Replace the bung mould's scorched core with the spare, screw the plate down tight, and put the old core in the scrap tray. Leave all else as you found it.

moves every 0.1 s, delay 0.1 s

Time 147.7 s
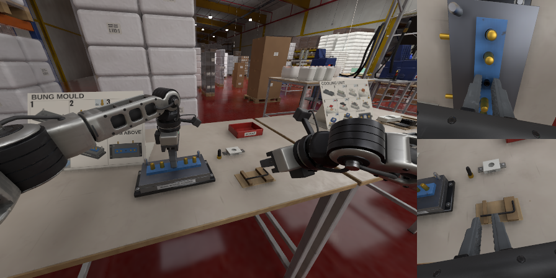C527 R540564340473567570593500536018e619546274 L470579357500600500535500406017e430532298 E495527

L500500500500443500500
L500500500500443500500
L500500500500443500500
L500500500500443500500
L500500500500443500500
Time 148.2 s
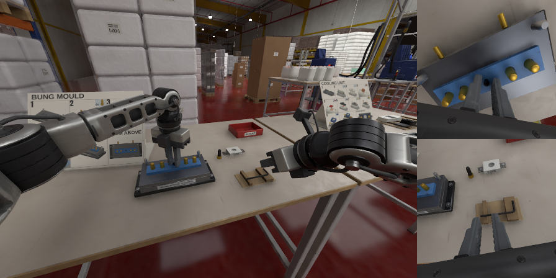C527 R540564340473567570593500536018e619546274 L470579357500600500599500485017e430532298 E495527

L500500500500442500500
L500500500500442500500
L500500500500443500500
L500500500500443500500
L500500500500443500500
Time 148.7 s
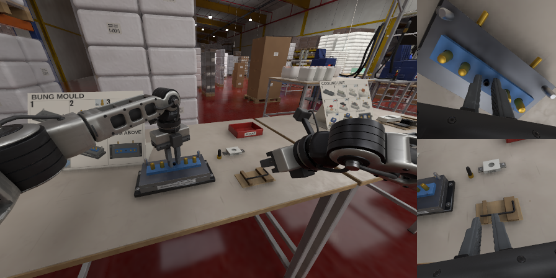C527 R540564340473567570593500536018e619546274 L470579357500600500561500579017e429532298 E495527

L500500500500443500500
L500500500500450500483
L500500500500490500500
L500500500500532500500
L500500501500553500500
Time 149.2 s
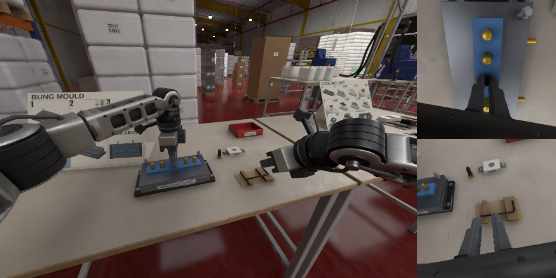C527 R540564340473567570593500536018e619546274 L470579357500600500507500600009e429532298 E495527

L500500500500557500500
L500500500500558500500
L500500500500558500500
L500500500500557500500
L500500500500557500500
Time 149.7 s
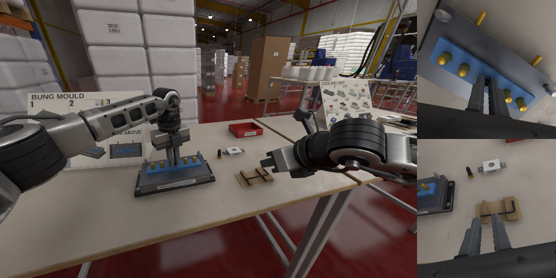C527 R540564340473567570593500536018e619546274 L470579357500600500590500543009e430532298 E495527

L500500500500557500500
L500500500500557500500
L500500500500557500500
L500500500500557500500
L499500500500557500500
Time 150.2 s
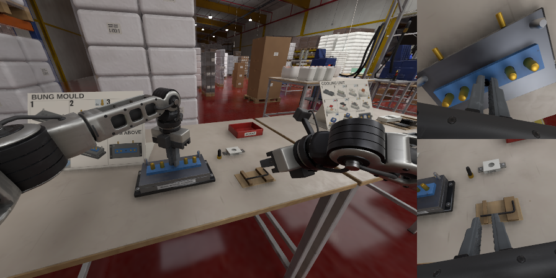C527 R540564340473567570593500536018e619546274 L470579357500600500582500443009e430532298 E495527

L499500500500558500500
L499500500500558500500
L500500500500557500500
L500500501500557500500
L499500501500557500500
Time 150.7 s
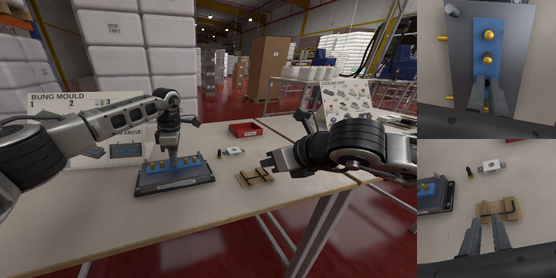C527 R540564340473567570593500536018e619546274 L470579357500600500490500401009e430532298 E495527

L499500501500557500500
L499500501500557500500
L499500501501557500500
L500500501501557500500
L500500501500557500500
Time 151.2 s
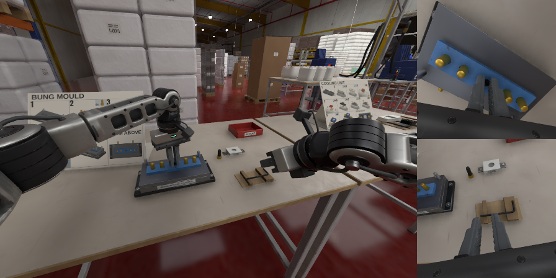C527 R540564340473567570593500536018e619546274 L470579357500600500408500460009e429532298 E495527

L500500501500553500500
L499500501500534500500
hold
hold
hold
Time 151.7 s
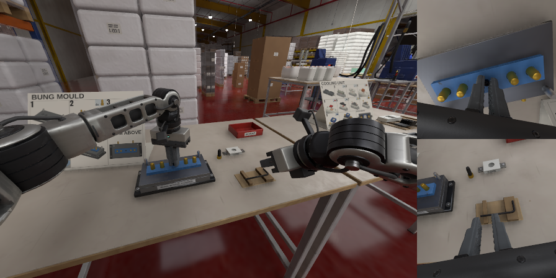C527 R540564340473567570593500536018e619546274 L470579357500600499402500521009e430532298 E495527

L500499501501476500510
L500499501501453500508
L500500500500443500500
L500500500500442500500
L500500500500443500500
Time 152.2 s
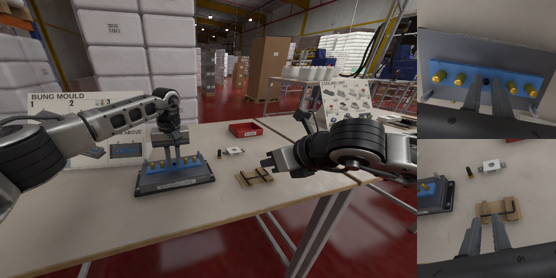C527 R540564340473567570593500536018e619546274 L470579357500600500410500457017e429532298 E495527

L500500500500443500500
L500500500500443500500
L500500500500443500500
L500500500500443499500
L500500500500442499500
